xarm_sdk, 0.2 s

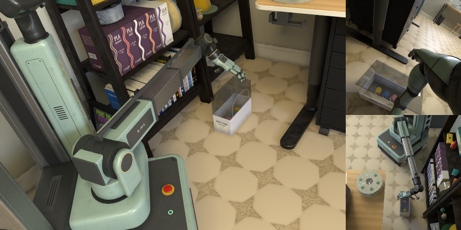R 596 654 306, 10 10 -99, 71 -71 0, 96, tips 15 -36 106, 21 130 107, 4 130 108, -13 131 105. Camera 311 -659 1161, -3 79 -62, 98 -10 -17
arm.set_servo_cartesian([595.9, 654.4, 306.1, 179.9, -8.4, 45.1])
arm.set_gripper_position(850)
arm.move_thumb(14.8, -36.3, 106.2)
arm.move_index(20.6, 129.9, 107.5)
arm.move_middle(3.6, 130.0, 107.9)
arm.move_ring(-12.7, 130.8, 104.7)

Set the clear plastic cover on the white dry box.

arm.set_servo_cartesian([596.1, 654.0, 308.3, 179.9, -8.4, 45.1])
arm.move_thumb(14.9, -36.5, 106.1)
arm.move_index(20.6, 130.1, 107.4)
arm.move_ring(-12.6, 131.0, 104.6)
